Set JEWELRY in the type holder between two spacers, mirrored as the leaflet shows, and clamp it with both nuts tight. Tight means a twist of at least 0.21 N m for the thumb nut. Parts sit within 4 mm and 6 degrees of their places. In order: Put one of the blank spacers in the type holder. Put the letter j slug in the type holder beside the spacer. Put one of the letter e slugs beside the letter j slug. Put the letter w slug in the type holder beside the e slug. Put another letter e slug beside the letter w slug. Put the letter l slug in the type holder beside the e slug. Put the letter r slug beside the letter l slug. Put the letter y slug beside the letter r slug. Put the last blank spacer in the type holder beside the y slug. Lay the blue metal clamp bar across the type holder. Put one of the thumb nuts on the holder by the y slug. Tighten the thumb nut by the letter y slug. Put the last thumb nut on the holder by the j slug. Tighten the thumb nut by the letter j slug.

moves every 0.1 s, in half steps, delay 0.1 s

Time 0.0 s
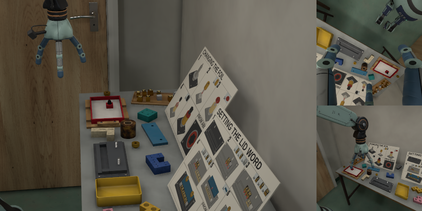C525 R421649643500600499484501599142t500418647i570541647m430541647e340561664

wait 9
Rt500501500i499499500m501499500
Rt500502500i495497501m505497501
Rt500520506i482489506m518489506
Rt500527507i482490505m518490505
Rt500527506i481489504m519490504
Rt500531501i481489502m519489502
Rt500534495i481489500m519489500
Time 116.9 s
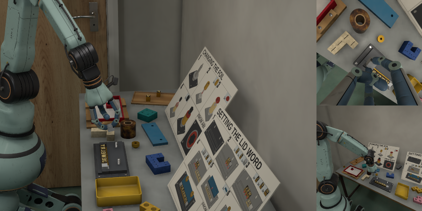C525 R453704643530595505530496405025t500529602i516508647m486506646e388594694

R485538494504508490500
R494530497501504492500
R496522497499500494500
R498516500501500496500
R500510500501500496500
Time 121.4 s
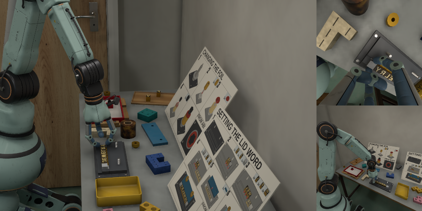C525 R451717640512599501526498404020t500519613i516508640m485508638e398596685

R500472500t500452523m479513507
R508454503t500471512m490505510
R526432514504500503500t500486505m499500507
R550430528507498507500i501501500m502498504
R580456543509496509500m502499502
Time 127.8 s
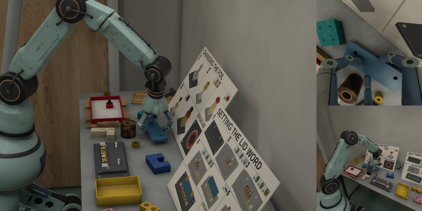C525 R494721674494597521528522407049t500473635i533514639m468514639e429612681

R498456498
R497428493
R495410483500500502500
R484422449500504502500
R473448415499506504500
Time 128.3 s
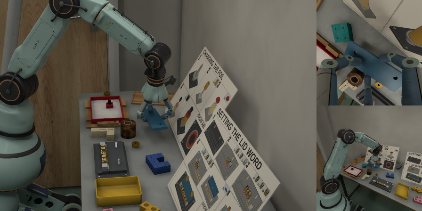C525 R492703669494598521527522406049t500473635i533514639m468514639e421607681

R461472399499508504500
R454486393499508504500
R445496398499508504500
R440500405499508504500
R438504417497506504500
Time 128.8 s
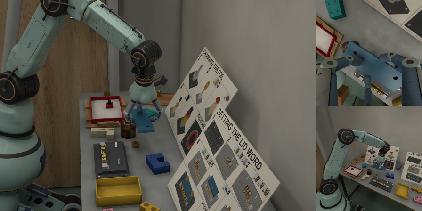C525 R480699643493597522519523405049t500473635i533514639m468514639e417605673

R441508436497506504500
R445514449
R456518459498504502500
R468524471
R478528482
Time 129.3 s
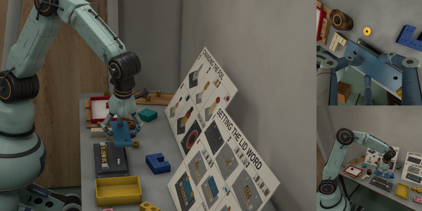C525 R466702628492597522514523404049t500473635i533514639m468514639e415605669

R487526490
R495522495
R498516500
R500512500
R500506500500502500500
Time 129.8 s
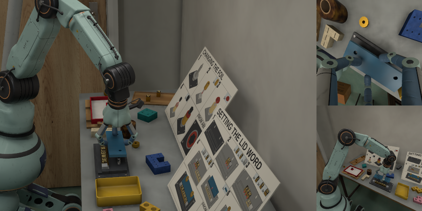C525 R464709626492597522514523404049t500473635i533514639m468514639e416606667

R500504500
hold
hold
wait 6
R498502498
R496506497
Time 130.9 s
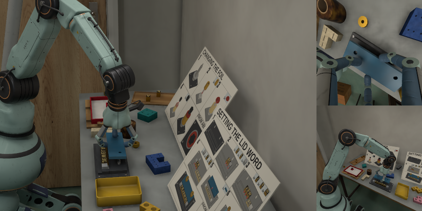C525 R464710626492597522513523404049t500473635i533514639m468514639e416606667

R496508497
R498508500
R500508500
R500506500
R500506500
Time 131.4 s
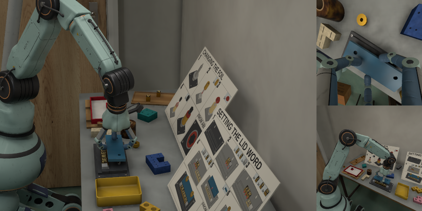C525 R463712626492597522513523404049t500473635i533514639m468514639e417607666

R500508500497500504500
R502510500497500508500
R502510500499500508500
R502510500499500508500
R502508500
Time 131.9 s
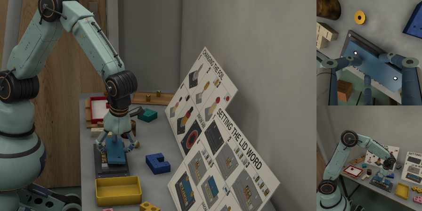C525 R463715626487597521512522403049t500473635i533514639m468514639e420609665

R500506500
R500502500
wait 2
Rt500501499i488497496m512497497
R502498500t500499501i491498498m509498499
Rt500491507i498502503m502502504
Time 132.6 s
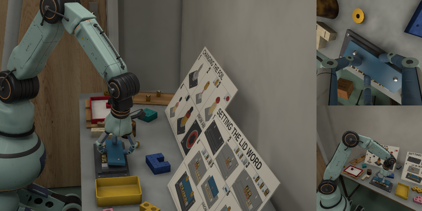C525 R463716626485597520512522403049t500473635i532514639m467513638e420609664

R500498502t500485510i504506506m496506506
R500498500i505507505m495507506
R500500500i504507503m494508505
R498500500i502503501m493509504
R498498502t500496500m493510504
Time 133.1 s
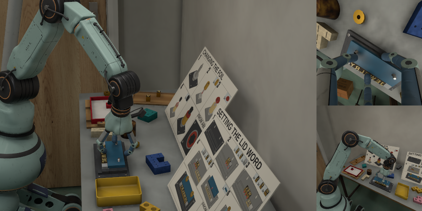C525 R463714626485597520512522403064t500461644i537522645m465515644e419609665

R500494502m494510503
R500488500t500498500m496509502
R498480498t500499501
R498474500m502498499
R500480500m503495498
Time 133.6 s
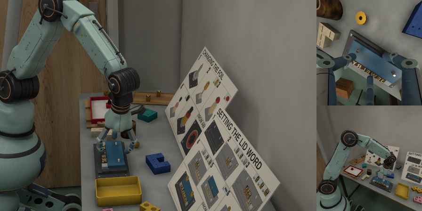C525 R463711626486597520512522403074t500457645i537522645m459527647e418607666

R502490500
hold
R500498500
hold
hold
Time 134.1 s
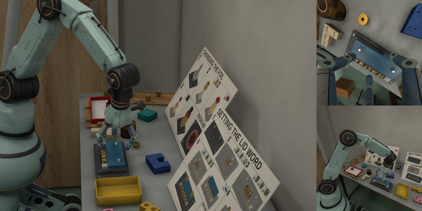C525 R463708626486597520512522403071t500457645i537522645m462522645e417607666

R503488505503484496500t500504496i495497493m506497493
R507476509503466492500t500509492i489494487m511494487
R510476516504440486500t500512488i490494489m510494489
R513484522505418481500t500509494i500500501m499500501
R516490525505408479500t500501500i499499502m501499502
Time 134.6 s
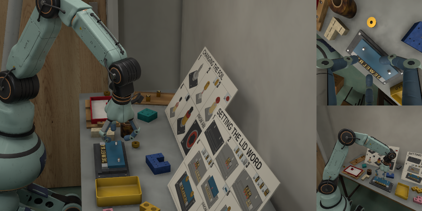C525 R465704628486597518546522414047t500468635i527516634m473516634e415605670

R518494525505402479500t500498501i498498497m502499497
R516498525505402481500t500498497i498499495m502499495
R516500525505402481500t500503496i499499497m501499497
R516498525503402482500t500503497i499500499m501499499
R516500525503402484500t500505497i495497497m506497497
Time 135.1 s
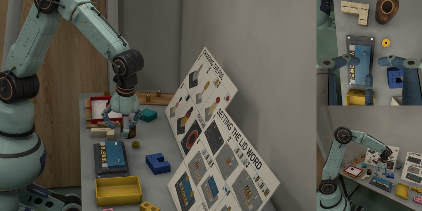C525 R470703635491599512599510489045t500469633i526515633m473515633e413603675

R516500525502402486500t500498501i498499499m502499499
R516500525500400486500t500501500i495497498m505498498
R518500525500400486500t500500501i502501502m498501502
R516500525500400488500t500501500m498501501
R516504525498400489500i503502501
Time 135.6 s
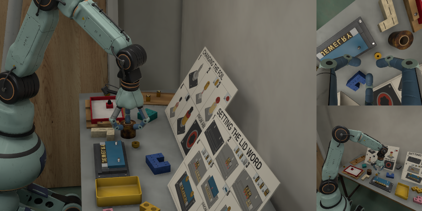C525 R475703642496600506559498580040t500471633i524514632m476514632e412602679

R516508525495404491500i501501500
R515512523495412491500
R513520520497424493500
R510532516499438496500
R506542511498456498500
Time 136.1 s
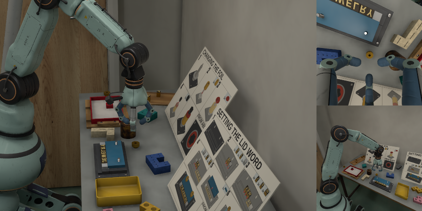C525 R479707648499600501490499600042t500471633i525515632m475514632e412602681

R503544505498478498500
R500538502498494500500
R500528500
R500520500
R500514500
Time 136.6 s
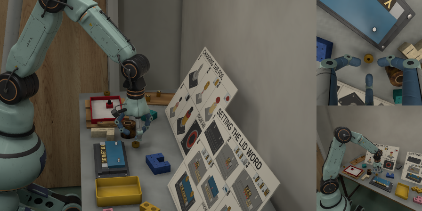C525 R480717649500600500475500597042t500471633i525515632m475514632e416604680

R500510500
hold
hold
hold
R500514498
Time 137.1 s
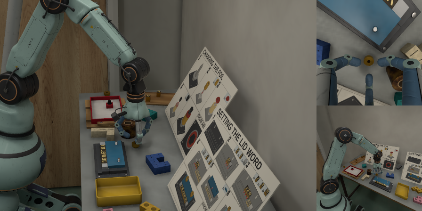C525 R480719649500600500475500597042t500471633i525515632m475514632e417604679

R501528496
R500530498
R500526500
R498518500
R500512500
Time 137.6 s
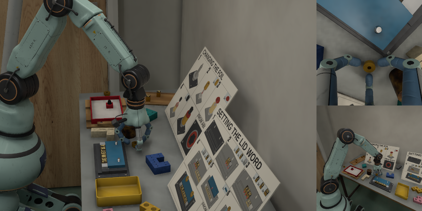C525 R480725648499600500475500597041t500471633i524514631m475514632e420607678

R500512500
R500510500500500498500i502500502
Ri503500503
Ri503501504
hold
R500502500500502498500i504501504
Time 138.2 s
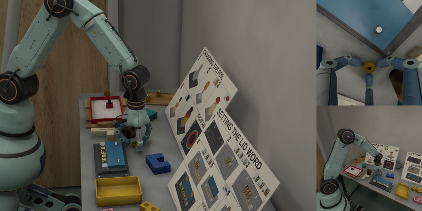C525 R480725648499600500475499597041t500471633i524514631m475514632e421607678

R500496502500506498500i504501504
R500496502498518498500
R498500500498530498500
R500502500500536498500
R500504500500534498500i499500498
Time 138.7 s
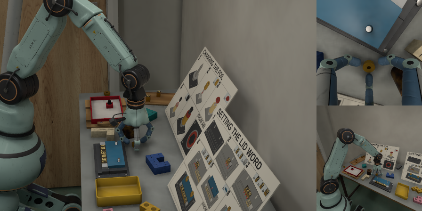C525 R480725648500600500499500600043t500471633i527515635m475514632e420606678

R500504500500522500500
R500506500500510500500i498500498
R500504500500504500500i499500499
hold
hold
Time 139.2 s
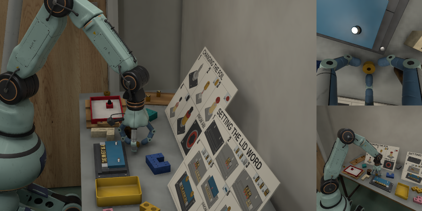C525 R480726648500600500507500600042t500471633i525515633m475514632e421607678

Rt500505500i496497500m504498500
hold
Rt500505500i496497500m504498500
Rt500503500i496498500m504498500
Rt500503500i496498500m504498500
Rt500503500i496498500m504498500
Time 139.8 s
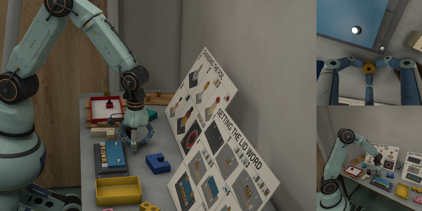C525 R480726648500600500507500600029t500478633i519511633m481511632e421607678

Rt500503500i496498500m504497500
Rt500499500i499500500m504497500
Rt500501499i497498498m502499499
Rt500504497i493496496m506497496
Rt500506497i492495495m507497495
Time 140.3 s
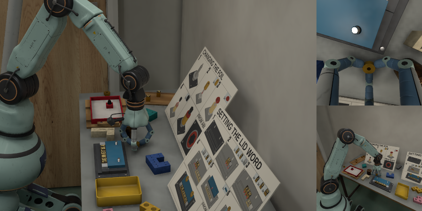C525 R480726648500600500507500600024t500479632i517510632m484509632e421607678

hold
R500498500m506497496
R500496500
R500496500
Rt500505497m507496496
